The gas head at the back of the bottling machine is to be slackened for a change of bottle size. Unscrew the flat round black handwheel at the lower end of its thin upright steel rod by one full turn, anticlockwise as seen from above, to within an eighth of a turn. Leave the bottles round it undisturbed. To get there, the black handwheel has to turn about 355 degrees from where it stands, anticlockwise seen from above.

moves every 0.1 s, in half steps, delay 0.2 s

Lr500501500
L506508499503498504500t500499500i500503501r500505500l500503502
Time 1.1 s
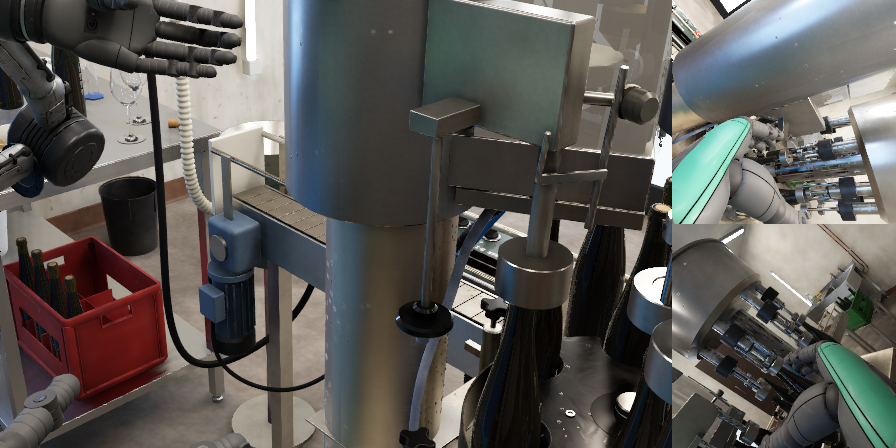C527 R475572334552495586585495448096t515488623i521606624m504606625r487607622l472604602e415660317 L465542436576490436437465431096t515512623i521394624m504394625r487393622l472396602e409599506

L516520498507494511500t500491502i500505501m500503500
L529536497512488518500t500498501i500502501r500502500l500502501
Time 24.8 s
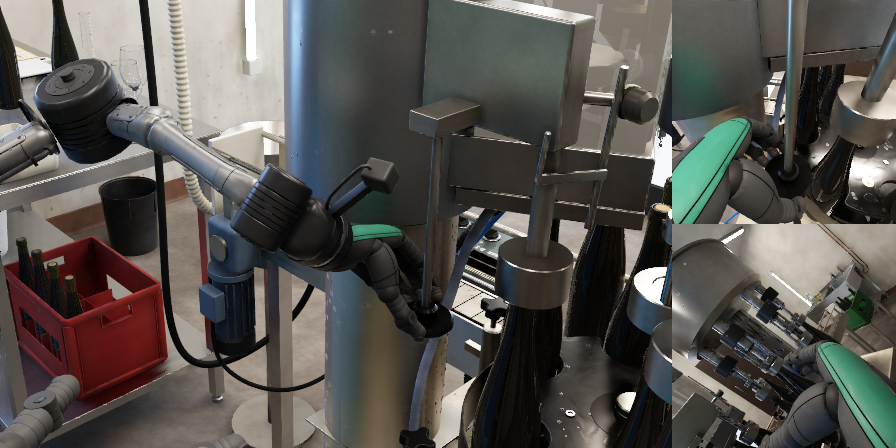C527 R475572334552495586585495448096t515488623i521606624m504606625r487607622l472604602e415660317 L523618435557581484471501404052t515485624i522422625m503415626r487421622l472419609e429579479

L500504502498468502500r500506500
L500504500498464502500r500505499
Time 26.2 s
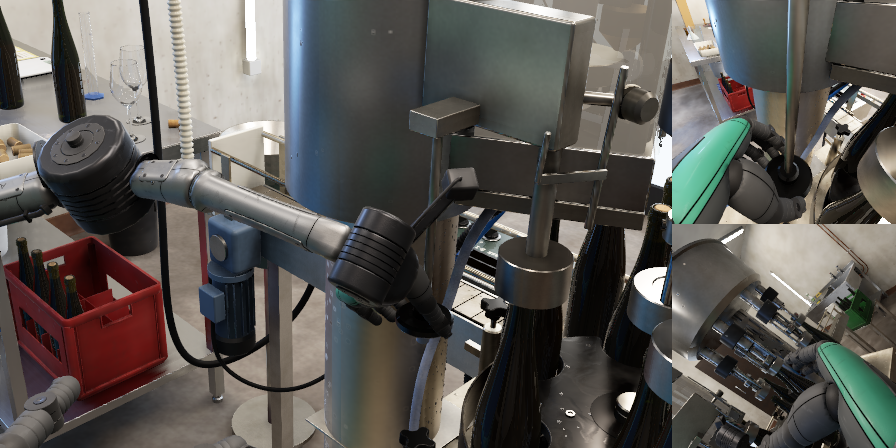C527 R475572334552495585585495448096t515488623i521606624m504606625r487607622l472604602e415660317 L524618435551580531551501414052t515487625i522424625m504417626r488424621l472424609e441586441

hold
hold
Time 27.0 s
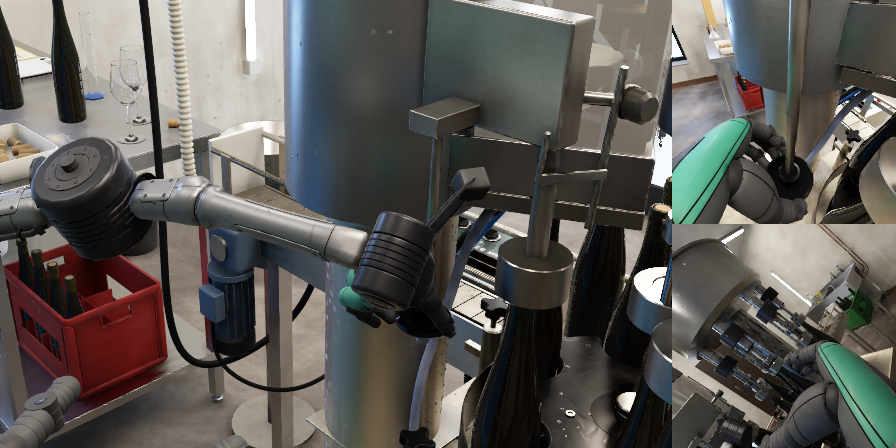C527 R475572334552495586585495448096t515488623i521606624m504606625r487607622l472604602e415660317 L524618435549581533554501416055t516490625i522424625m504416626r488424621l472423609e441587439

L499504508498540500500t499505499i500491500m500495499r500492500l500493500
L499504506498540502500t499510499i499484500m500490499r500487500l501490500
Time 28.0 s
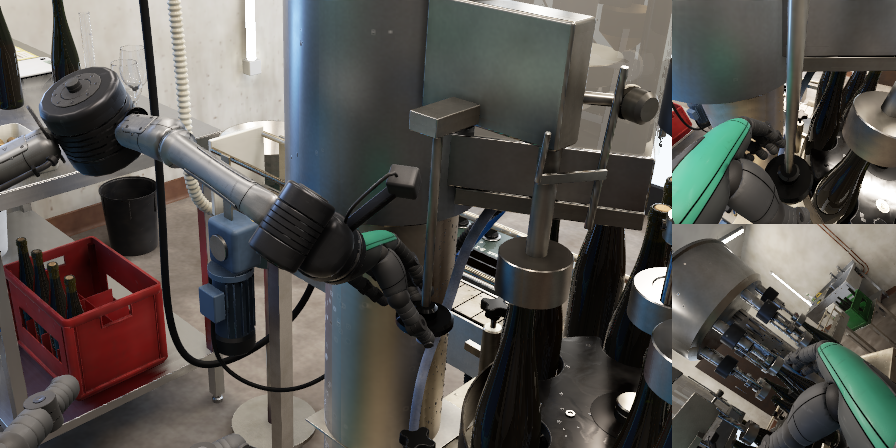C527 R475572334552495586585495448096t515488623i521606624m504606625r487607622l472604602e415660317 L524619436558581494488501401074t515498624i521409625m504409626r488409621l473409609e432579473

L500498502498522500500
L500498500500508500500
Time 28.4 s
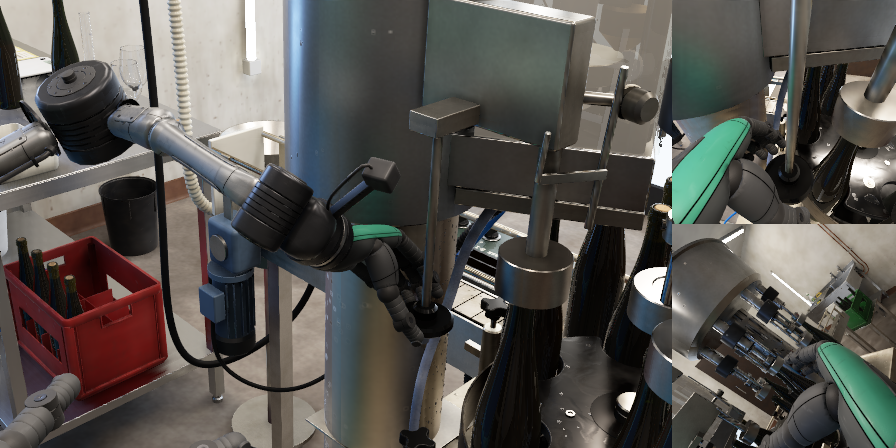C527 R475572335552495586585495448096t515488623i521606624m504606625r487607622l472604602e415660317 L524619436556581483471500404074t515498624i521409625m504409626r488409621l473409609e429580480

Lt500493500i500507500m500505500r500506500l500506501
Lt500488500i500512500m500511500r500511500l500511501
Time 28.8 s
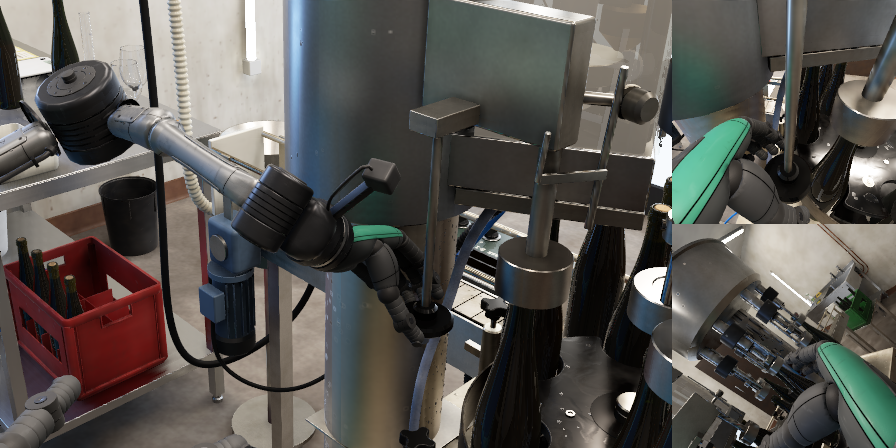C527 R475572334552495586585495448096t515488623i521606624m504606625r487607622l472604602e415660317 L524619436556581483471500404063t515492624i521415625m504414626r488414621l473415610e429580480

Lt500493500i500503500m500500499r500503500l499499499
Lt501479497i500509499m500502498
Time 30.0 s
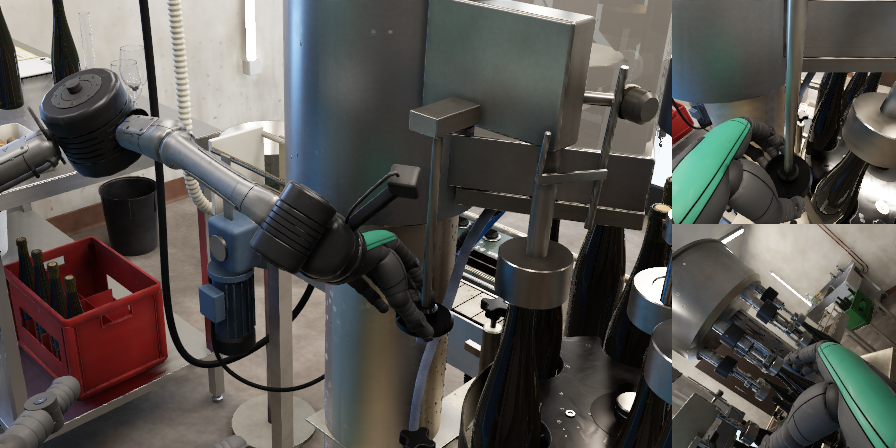C527 R475572334552495586585495448096t515488623i521606624m504606625r487607622l472604602e415660317 L524618436559581503503501400052t514487624i522423625m503417625r487424621l472422609e435579467

L502504500498464500500t504469493m501512498
L502504502498464502500t504470493i499512498
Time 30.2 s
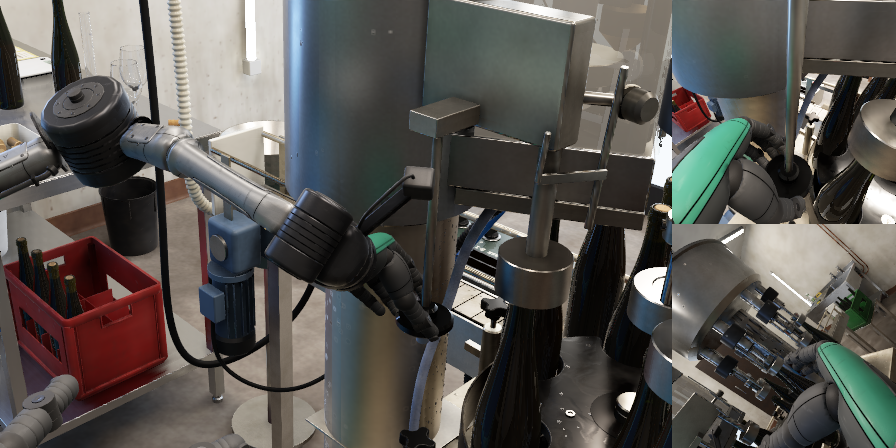C527 R475572334552495586585495448096t515488623i521606624m504606625r487607622l472604602e415660317 L524618435558581510516501401052t515487624i522422625m503417625r487424621l472422609e437580461

L502504502498464502500
L502504502498464500500t504470494
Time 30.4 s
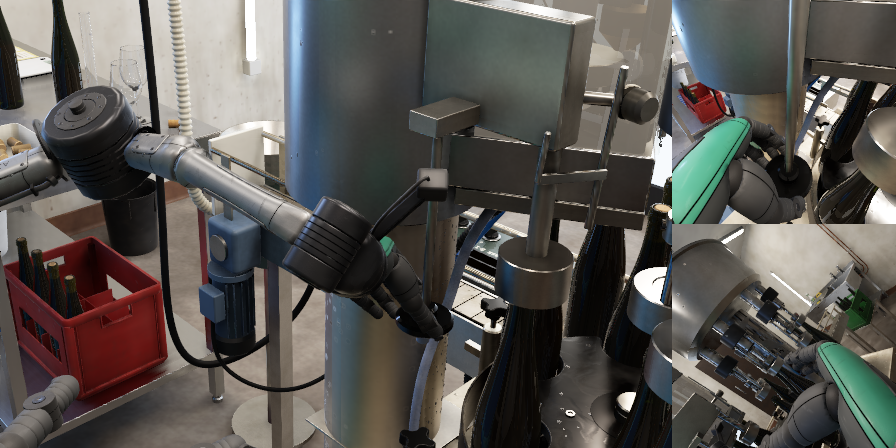C527 R475572334552495585585495448096t515488623i521606624m504606625r487607622l472604602e415660317 L524618435556581518529501404052t515487624i522423625m503417625r487424621l472422609e438581455

L502504502498464500500
L502504502498464500500
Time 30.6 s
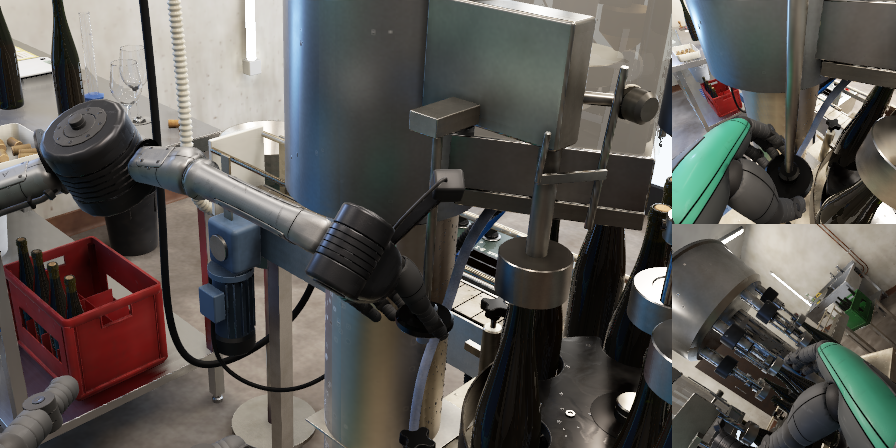C527 R475572334552495585585495448096t515488623i521606624m504606625r487607622l472604602e415660317 L524618435554581525541501409052t515487624i522423625m504417626r487424621l472422609e440583448

L500504502498472500500
L500504504498486500500t504470494i498511499m501511498
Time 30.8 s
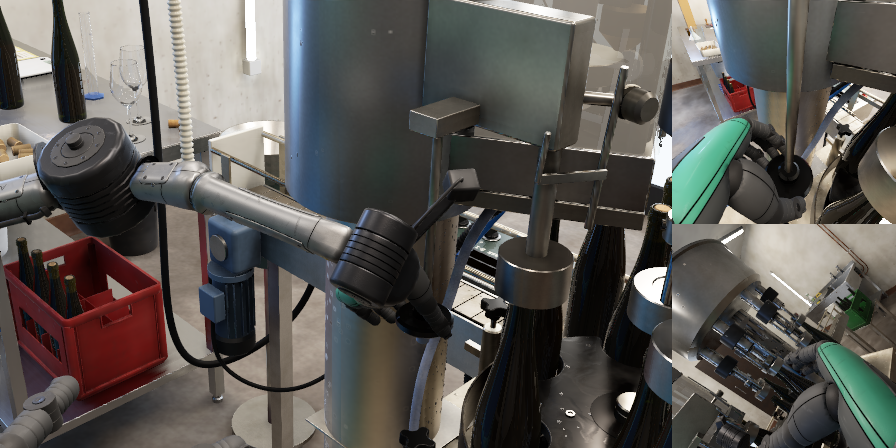C527 R475572334552495585585495448096t515488623i521606624m504606625r487607622l472604602e415660317 L524618435550581531552501415052t515487624i522423625m504417626r487425621l472422609e441586440

hold
hold
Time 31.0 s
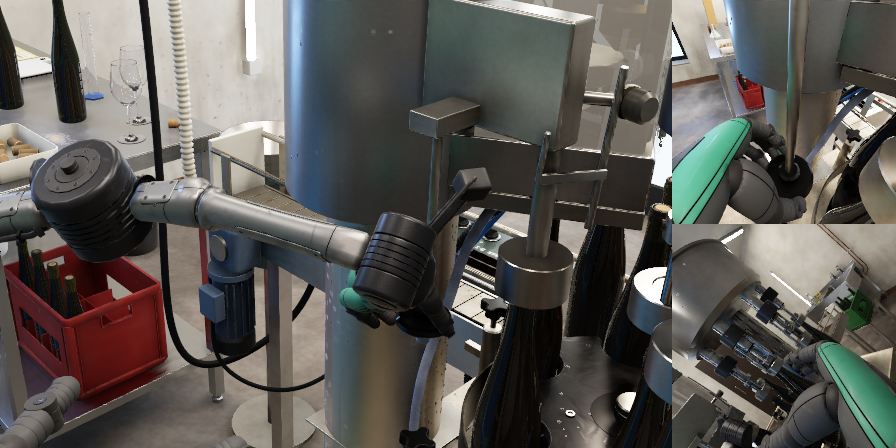C527 R475572334552495586585495448096t515488623i521606624m504606625r487607622l472604602e415660317 L524618435548581534557501418052t515487625i522423625m504417626r487425621l472422609e441588435

Lt502477496i498508499m500508498r500501500
L499504506498502500500t501492500i499502500m500502500r501500500
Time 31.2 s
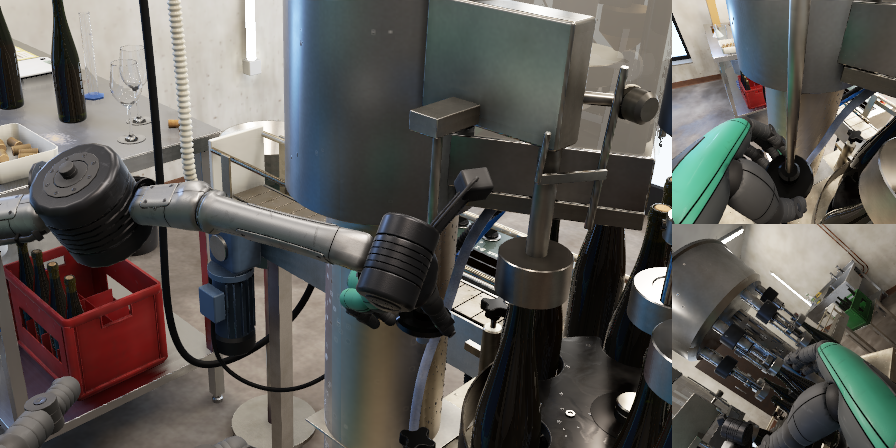C527 R475572334552495586585495448096t515488623i521606624m504606625r487607622l472604602e415660317 L524618435548581534557501418052t516488625i522424625m504418626r487425621l472422609e441588435

L499504506498506500500t500501500i500499500m500499500r500499500l500499500
L499504506498510500500i500498500m500498500r500498500l500498500
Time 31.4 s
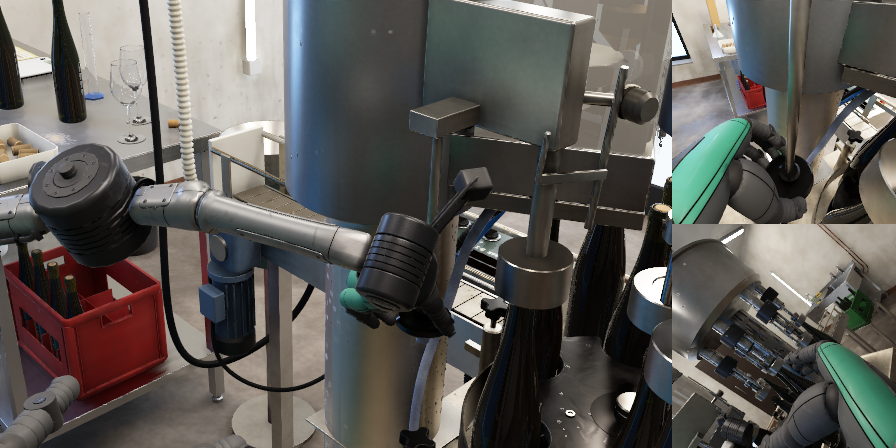C527 R475572334552495586585495448096t515488623i521606624m504606625r487607622l472604602e415660317 L524618435548581534557501418053t516488625i522424625m504418626r487425621l472422609e441588436

L501504506498522500500t500501500i500496500m500497500r499497500l500497500
L501504506498532500500i500495500m500497500r500497500l500497500
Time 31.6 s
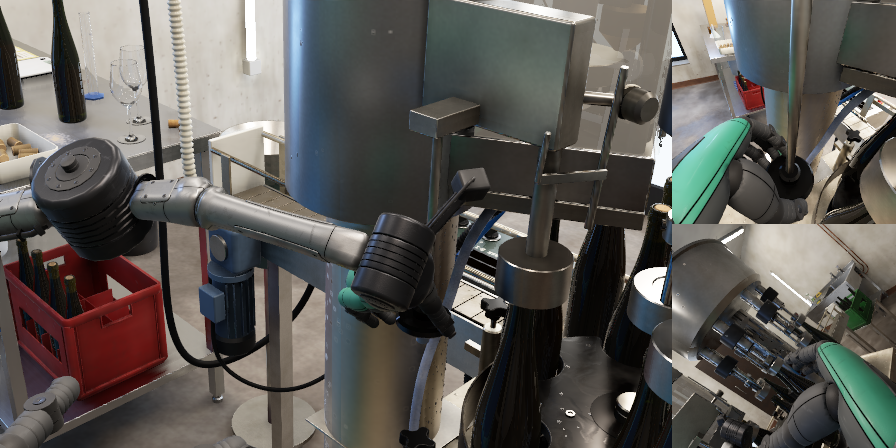C527 R475572334552495586585495448096t515488623i521606624m504606625r487607622l472604602e415660317 L523618435549580533554501416055t516491625i522424625m504417626r487424621l472421609e441587439

L499504506498538500500t499505499i500491500m500494500r500493500l500493500
L499502506498540502500t499510499i499485500m500490500r500486500l501491500
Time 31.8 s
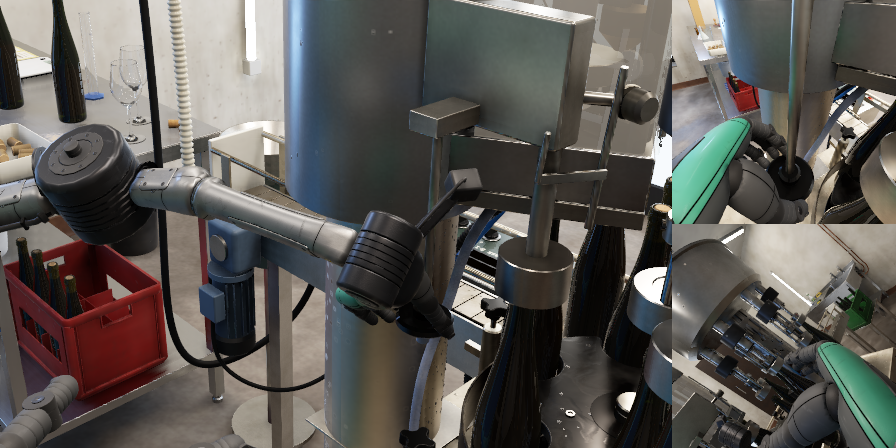C527 R475572334552495586585495448096t515488623i521606624m504606625r487607622l472604602e415660317 L524618436553580527545501411058t516491625i522422625m504415626r487423621l472419609e440584446

L500500504498540502500i498486500m500493500l501492499
L500496502498540500500t499504500i499493500m500498499r500492500
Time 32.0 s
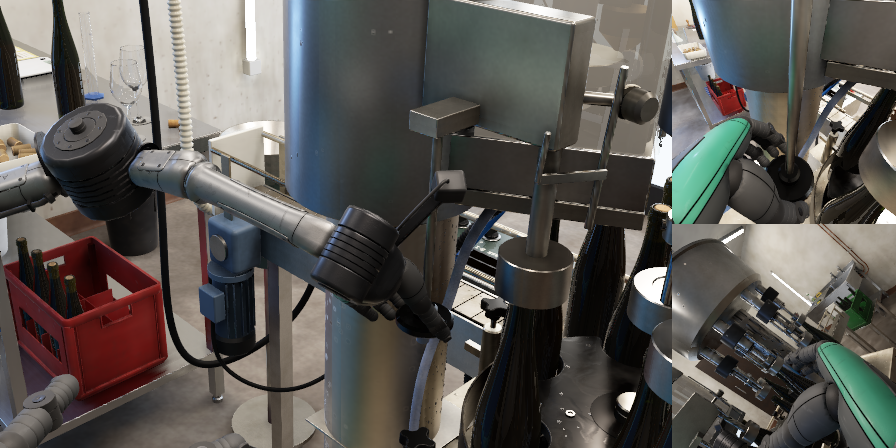C527 R475572334552495586585495448096t515488623i521606624m504606625r487607622l472604602e415660317 L524619436556581519531501405068t515495624i522415625m504410626r487417622l472414609e439582454

L498498502500540500500t500499500i499500500m500502499l500497499
L498498504500540500500m500502500e477484556
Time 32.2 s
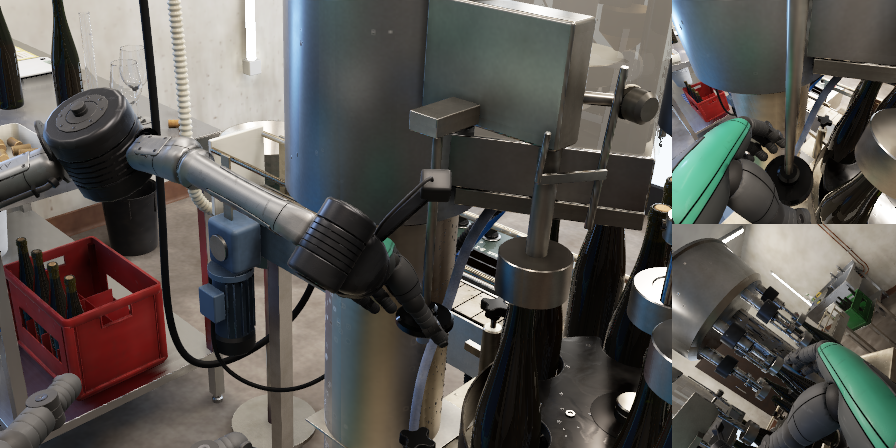C527 R475572334552495586585495448096t515488623i521606624m504606625r487607622l472604602e415660317 L524619436558581510517500401079t515500624i521406625m504407626r487409621l473410609e437580461

L500500504500540500500t500498500
L501498504500538500500i500501500l500499500
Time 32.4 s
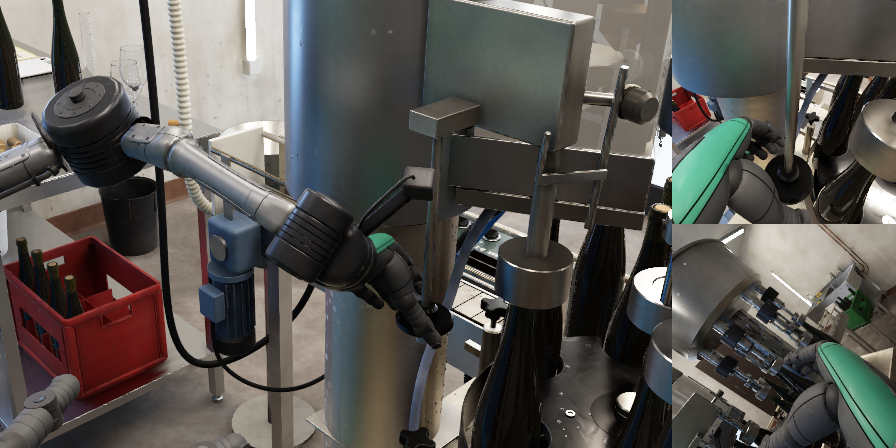C527 R475572334552495586585495448096t515488623i521606624m504606625r487607622l472604602e415660317 L524619436559581500499500400075t515498624i521408625m504409625r487409622l473408608e434579467

L501500504500538500500
L500498504500536500500
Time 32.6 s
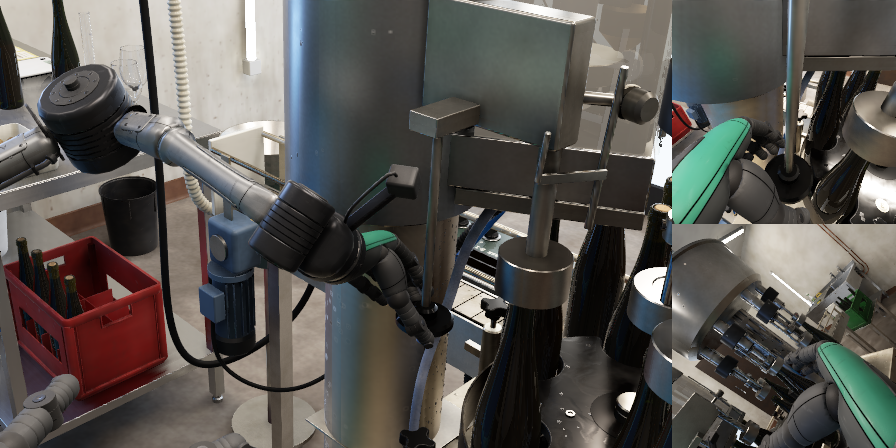C527 R475572334552495586585495448096t515488623i521606624m504606625r487607622l472604602e415660317 L524619436558581494488501401074t515498624i521409625m504409625r487409622l472408608e432578473

L500498504500524500500
hold
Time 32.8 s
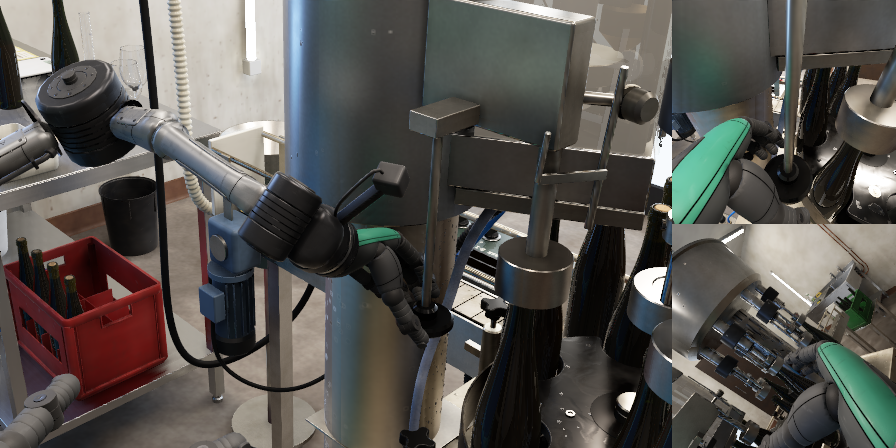C527 R475572334552495586585495448096t515488623i521606624m504606625r487607622l472604602e415660317 L524619436557581486475501403074t515498624i521409625m504409625r487409622l472407608e429579478

hold
L500500498
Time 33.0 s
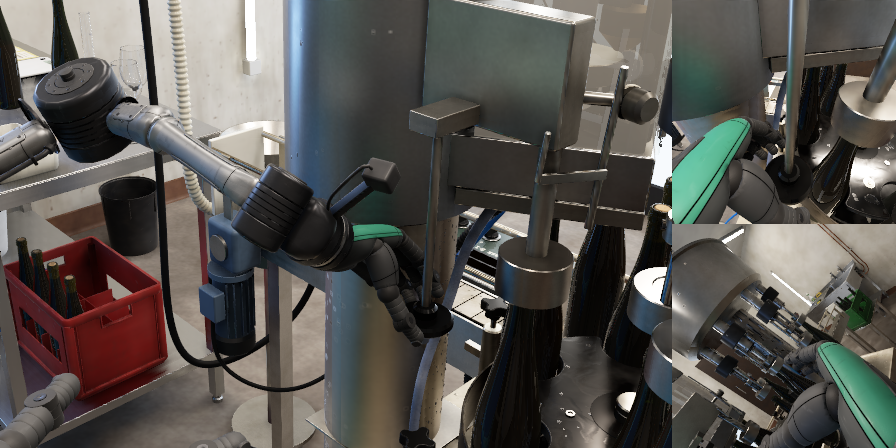C527 R475572335552495586585495448096t515488623i521606624m504606625r487607622l472604602e415660317 L524619436556581483471501404074t515498624i521409625m504409625r487409622l472407608e428579479

Lt500495501i500504501m500503500r500503500l500502501
Lt500490501i500510501m500508500r500509500l500508501
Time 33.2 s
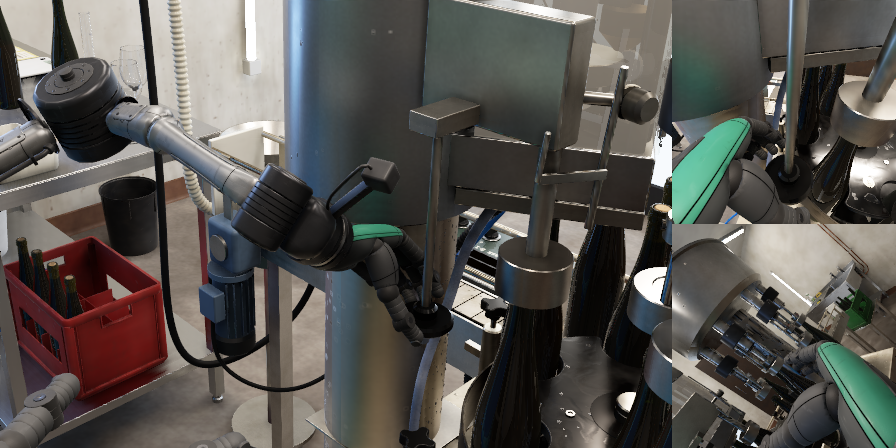C527 R475572334552495586585495448096t515488623i521606624m504606625r487607622l472604602e415660317 L524619436556581483471501404074t515498624i521409625m504409625r487409622l472407608e428579479

Lt500487500i500513500m500512500r500512500l500512501
Lt500490500m500512500r500512500l500512500
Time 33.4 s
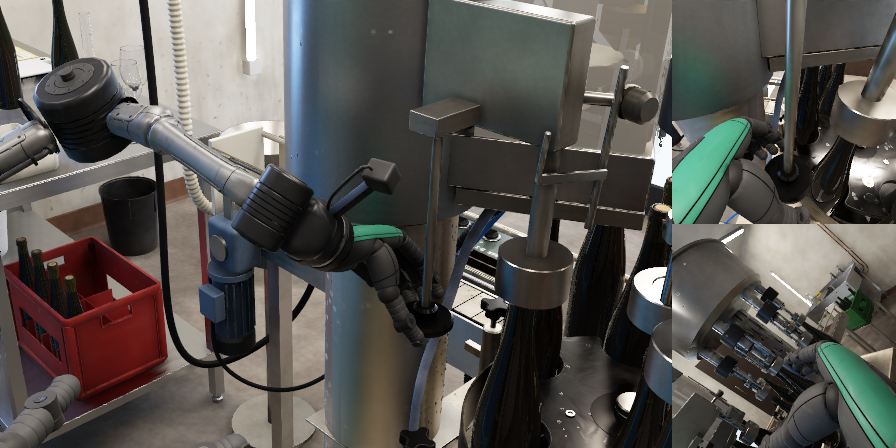C527 R475572334552495586585495448096t515488623i521606624m504606625r487607622l472604602e415660317 L524619436556581483471501404067t515494625i521413626m504412626r487412622l473410609e428579479

Lt500502500i500499500m500503500r500504500l500503500
Lt501490499i500504500m500501499
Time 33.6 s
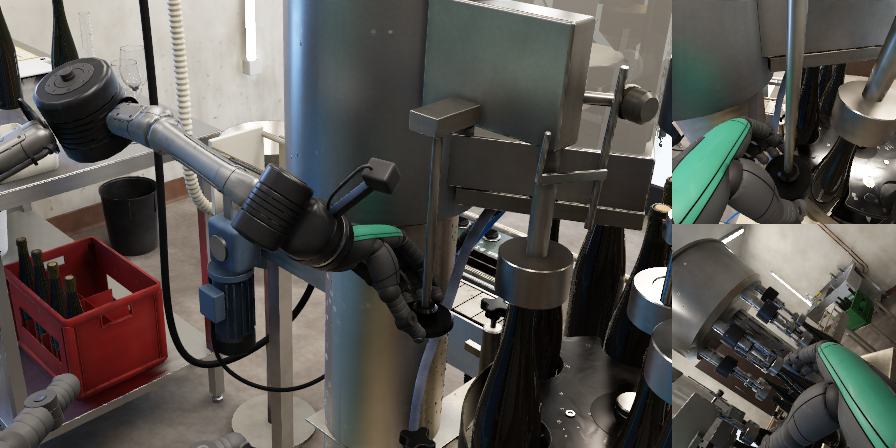C527 R475572334552495586585495448096t515488623i521606624m504606625r487607622l472604602e415660317 L524619436556581483471501404057t515490625i521418626m504418626r487420622l473419609e428579479

Lt502476497i500510499m500504499l500498500
Lt502467493i499516498m500507498
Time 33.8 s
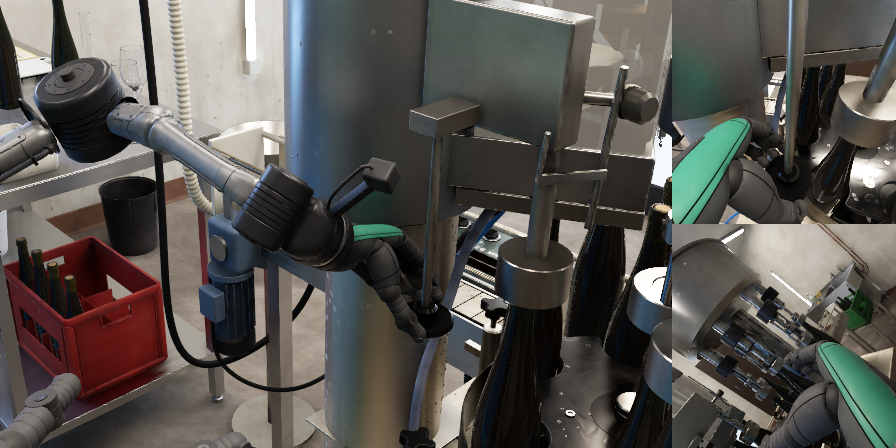C527 R475572334552495586585495448096t515488623i521606624m504606625r487607622l472604602e415660317 L524619436556581483471501404058t515491625i521417626m504417626r487421622l473419609e428579479

L500500500500498500500t502469494i499516498m501509498
L500500500498486500500t502467493i499520497m501513498r500504500l500504500
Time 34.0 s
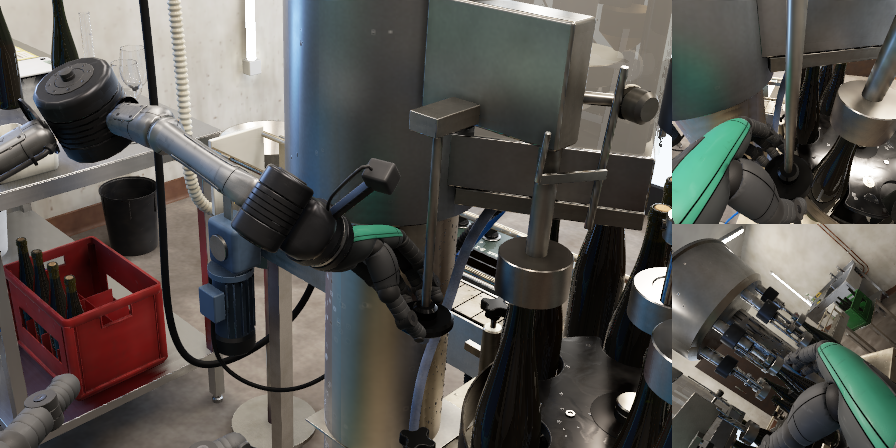C527 R475572334552495586585495448096t515488623i521606624m504606625r487607622l472604602e415660317 L524619436556581483471501404055t515487624i521418626m503417625r487421622l473419609e429579479

L498500500498472500500i499521497m501514498
L498500498500464500500t504468492l500504500
